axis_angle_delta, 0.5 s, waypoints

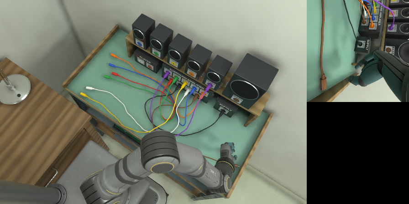R 453 -305 69, 49 -49 -72, 75 66 5, 14, tips 13 21 105, 13 58 105, 5 37 62. Base. Camera 111 -148 1062, 32 21 -92, 56 -83 0

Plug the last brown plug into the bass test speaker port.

position: -2.9 -3.0 -4.3; rotation: -0.01 0.01 -1.00 18.3; thumb: 0.0 0.0 0.0; index: 0.0 0.0 0.0; middle: 0.0 0.0 0.0
base: 0.0 0.0 0.0
